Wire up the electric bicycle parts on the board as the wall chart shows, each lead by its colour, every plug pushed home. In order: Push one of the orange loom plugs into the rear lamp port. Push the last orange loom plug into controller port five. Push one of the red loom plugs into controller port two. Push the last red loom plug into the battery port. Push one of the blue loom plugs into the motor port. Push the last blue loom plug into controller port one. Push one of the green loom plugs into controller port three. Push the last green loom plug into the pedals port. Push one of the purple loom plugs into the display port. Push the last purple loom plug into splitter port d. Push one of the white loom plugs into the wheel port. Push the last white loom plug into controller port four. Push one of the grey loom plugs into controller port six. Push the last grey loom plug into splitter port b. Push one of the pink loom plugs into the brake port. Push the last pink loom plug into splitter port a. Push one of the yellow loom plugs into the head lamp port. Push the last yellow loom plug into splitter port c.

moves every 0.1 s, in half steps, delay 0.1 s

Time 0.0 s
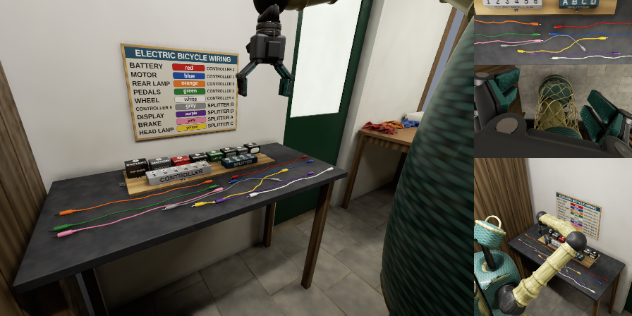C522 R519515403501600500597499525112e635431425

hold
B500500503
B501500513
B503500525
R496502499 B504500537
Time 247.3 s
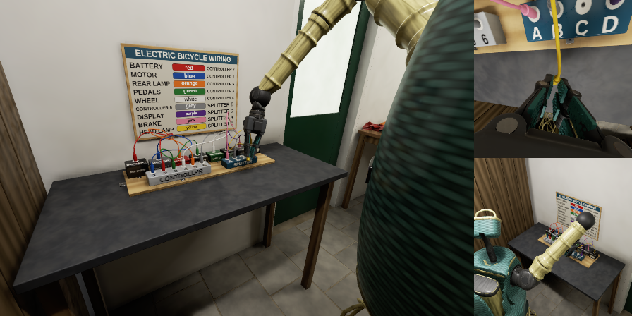C522 R518576455486597479596518520011e596423451

R521504528536488504500
R517504531536486504500
R510504532536486504500
R504506533536488504500
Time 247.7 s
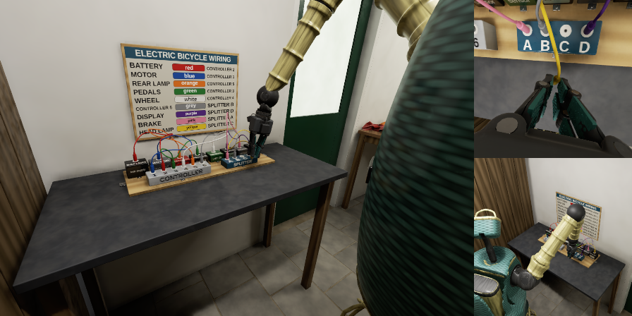C522 R522577461484599500593515532011e586415441

R494508532536488504500
R487508528534488504500
R481508527534488504500e346514395
R479510529535488506500e351532402
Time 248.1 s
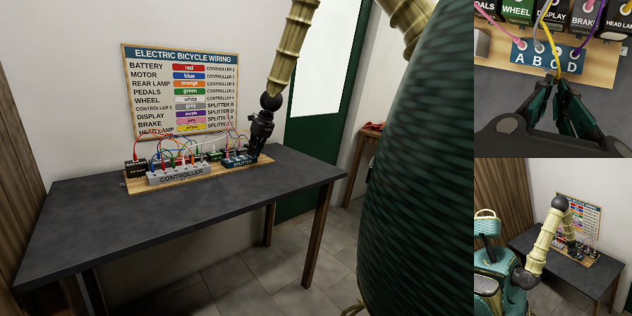C522 R522578468479595522589509544011e560411423

R473508538530490505500
R470506545522492504500
R475506540512496500500
R483504527
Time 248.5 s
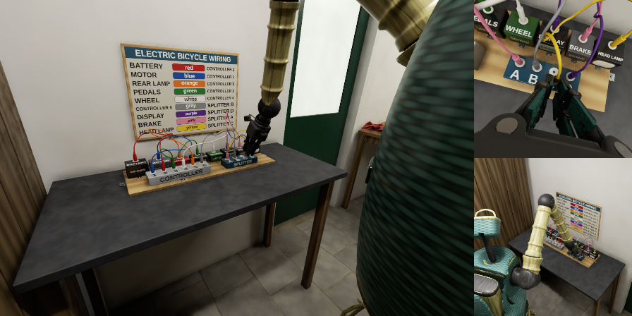C522 R516580477474588540585501553011e536419409

R489500514
hold
hold
hold
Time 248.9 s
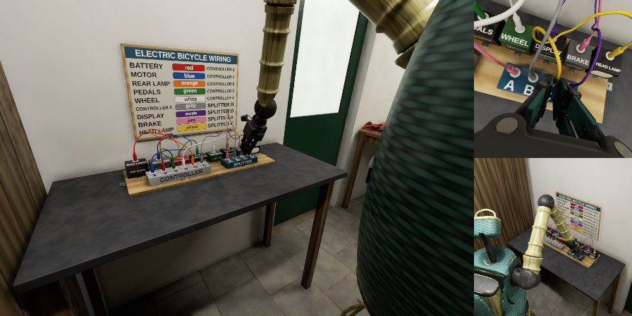C522 R514580480474587541585501553011e536419410

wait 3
R500500498502500502500
R499500496
R497502495504500503500
R495502495506500501500
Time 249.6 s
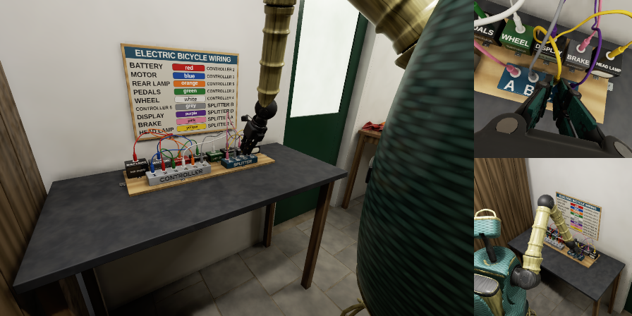C522 R514580480473587542585501553011e535420409

R497504495506500501500
R499506496
R500510498
R500512500
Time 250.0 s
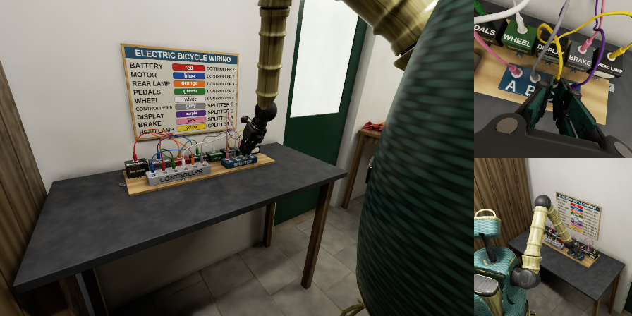C522 R513581479472585545585500553011e530422405

R500510500496502499500
R500508498485502491500
R500508498478500486500
R500510500472498485500
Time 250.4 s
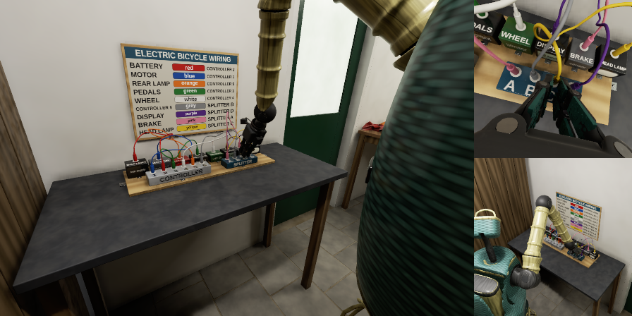C522 R513583479474587542586500552011e532422408

R500508500476498488500
R500512500485498491500
R498518498
R498522498
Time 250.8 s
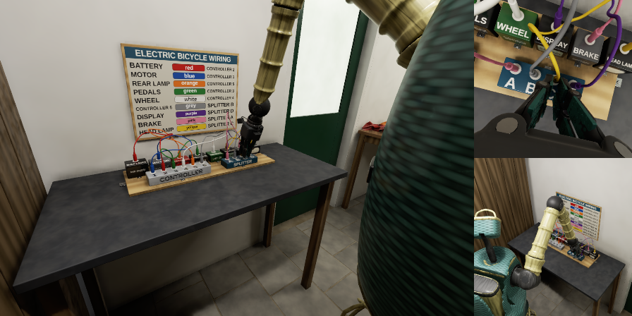C522 R513583479482594529585500552011e547419422

R498500500500500500500
R500500500496500499500
hold
hold
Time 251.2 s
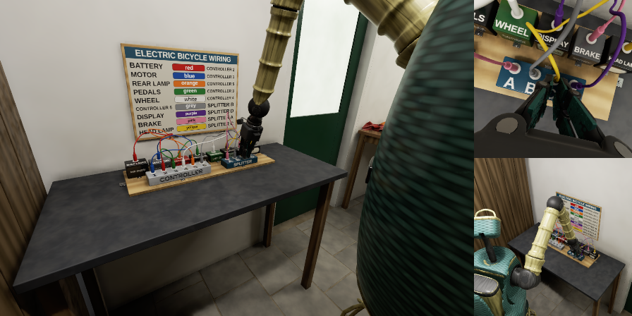C522 R513584479482594529585500552011e548419423

hold
hold
R500498498
R500496498
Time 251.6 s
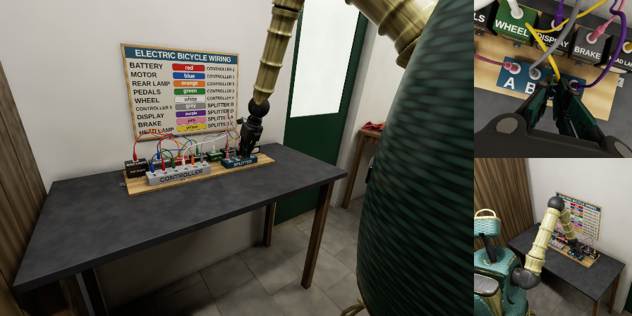C522 R513584479482594528585500552011e548419424

hold
hold
R500496498500500500511
hold
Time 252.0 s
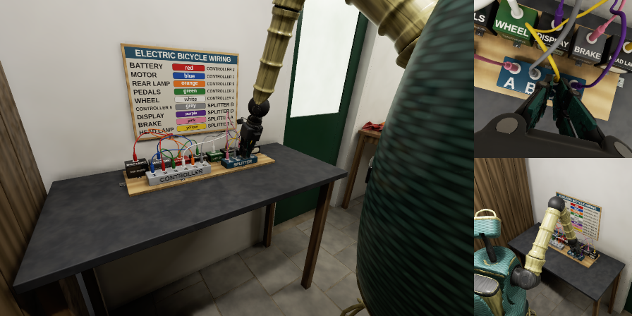C522 R513584479482594528585501552011e549419424

hold
R500498498
R503492496
R503478492
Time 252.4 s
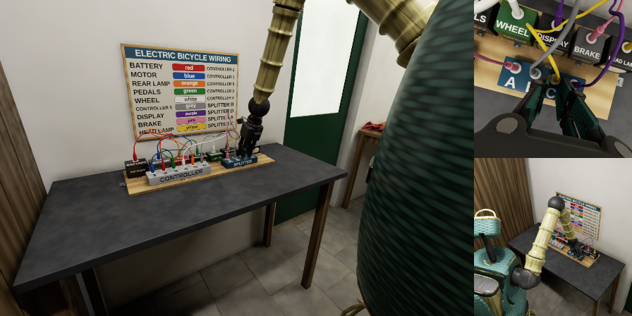C522 R513584479482594528585501552022e549419424

R509452485
R514428478
R520410469
R526406458
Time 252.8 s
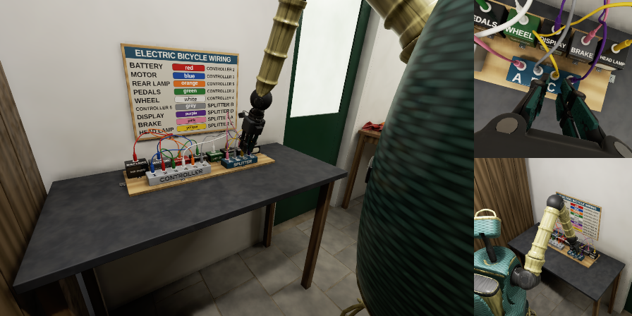C522 R515574477482594528585501552022e555411419

R534418443
R546442425
R552456416
R547450421
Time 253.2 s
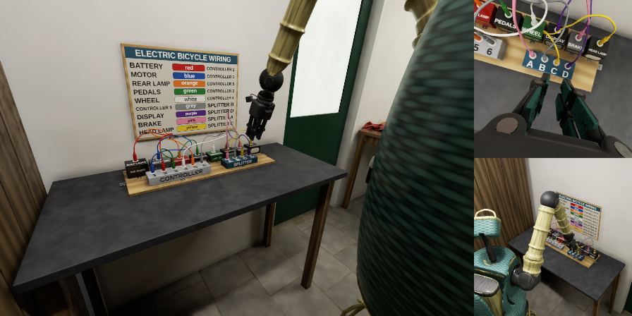C522 R522557464482594528585501552023e568396406

R541444432498498498537
R534448447
R523460463
R514474476
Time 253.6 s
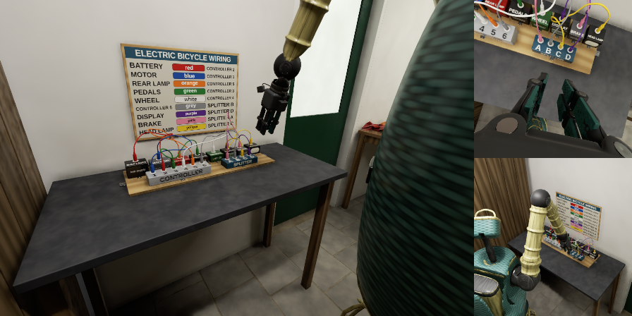C522 R532545449482594528585501553051e582385389

R506486487
R503494494
hold
hold
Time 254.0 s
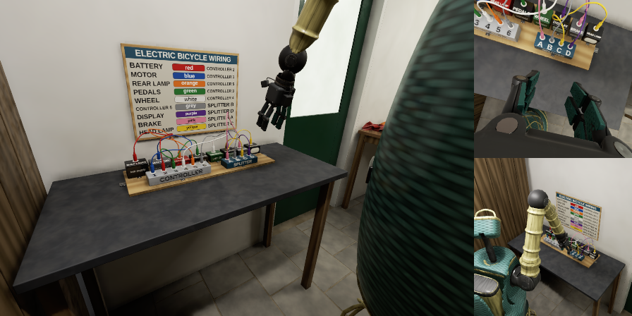C522 R533543446482594528585500553059e585384387

hold
hold
hold
hold
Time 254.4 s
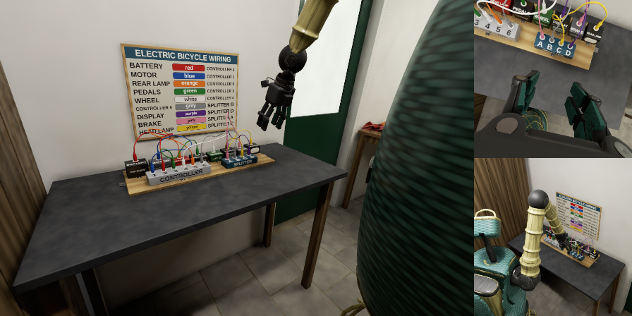C522 R533543446482594528585500553059e585384388

hold
hold
hold
hold
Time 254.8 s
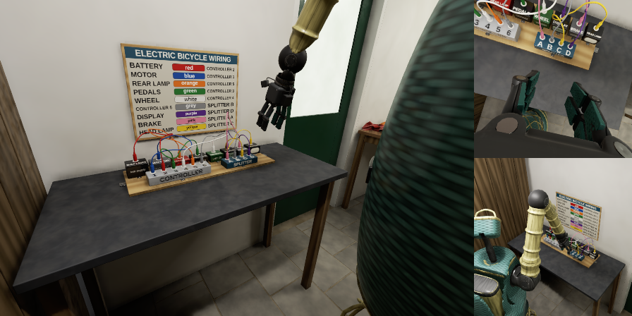C522 R533543446482594528585500553059e585384388

done
